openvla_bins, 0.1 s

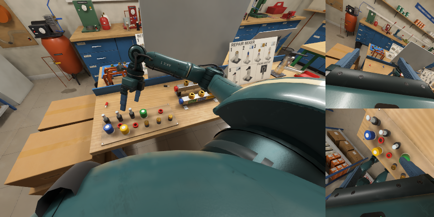R -148 -25 500, -27 86 43, 25 -37 90, 110. L -375 -84 85, -16 -58 80, 94 -34 -5, 110. Base. Head -35 50. Camera 519, 0 -65 -76

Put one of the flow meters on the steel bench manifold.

124 127 132 137 149 130 255 128 128 128 128 128 128 255 128 128 128 128 128
